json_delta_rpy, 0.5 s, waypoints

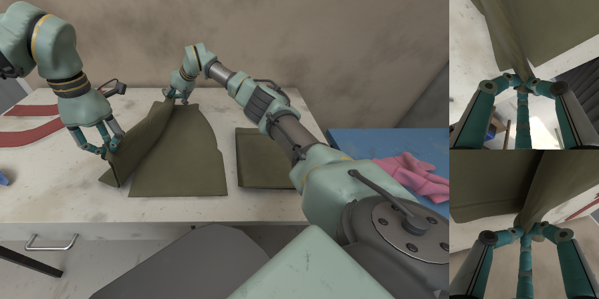R 798 -287 863, 64 19 -74, 55 57 62, 3, tips 0 -9 146, 15 7 146, -1 4 146. L 531 -6 934, 0 0 -100, -58 -81 0, 4, tips 0 8 146, 11 -4 146, -7 -7 146. Base. Head -35 45. Camera 94 -48 1262, 58 -40 -71, -57 -82 0

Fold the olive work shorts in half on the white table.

{"right": {"position": {"x": 1.1, "y": -0.8, "z": -0.1}, "grip": 0.21, "thumb": {"thumb_x": 0.0, "thumb_y": 25.1, "thumb_z": -17.1}, "index": {"index_x": -31.3, "index_y": -16.3, "index_z": -24.4}, "middle": {"middle_x": 29.3, "middle_y": -20.6, "middle_z": -30.1}}, "left": {"position": {"x": -31.3, "y": -44.4, "z": 26.0}, "rotation": {"roll": 0.0, "pitch": 0.1, "yaw": 0.0}, "grip": 0.20, "thumb": {"thumb_x": 0.0, "thumb_y": -25.8, "thumb_z": -17.4}, "index": {"index_x": -32.5, "index_y": 16.2, "index_z": -26.0}, "middle": {"middle_x": 29.7, "middle_y": 20.7, "middle_z": -27.3}}}
